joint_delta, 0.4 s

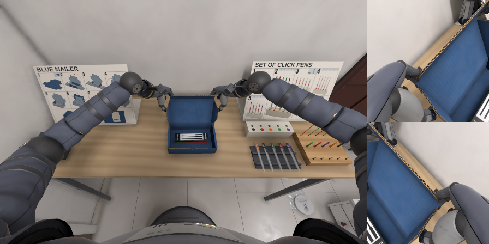R joints 61 47 -71 95 73 -50 21, 572 -139 158, -15 23 -96, 88 47 -2, 28, tips 13 27 123, 23 70 124, 6 69 123, -10 41 62, -21 39 56. L joints 48 31 -53 95 56 -64 26, 570 61 159, -14 -24 -96, -89 46 2, 27, tips 12 -28 123, 23 -70 124, 6 -70 124, -10 -40 62, -21 -40 56. Torso joints 769. Base. Head 0 54. Camera 123 0 670, 58 0 -81, 0 -100 0

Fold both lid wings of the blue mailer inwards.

R475478534418660493430509t502493501i501504500m500504502r500500503l500499501 L487489528432625525473509t503508502i501497501m500496502r500500503l500500501 B500500500
